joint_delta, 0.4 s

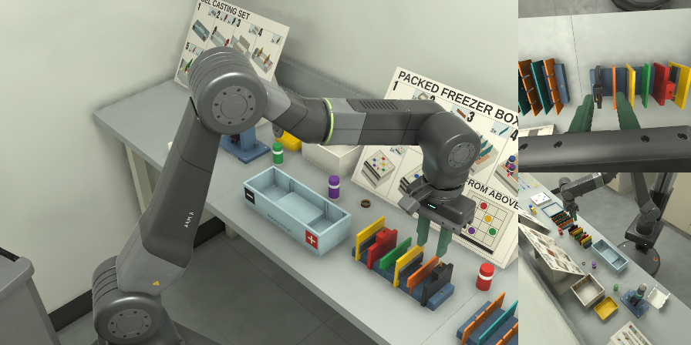R joints 43 37 66 0 77 -27, 419 -430 148, -1 0 -100, 27 96 0, 30. Torso joints 349. Camera -369 -595 906, 66 45 -60, 52 -85 -6

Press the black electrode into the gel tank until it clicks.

R506539472502485514500
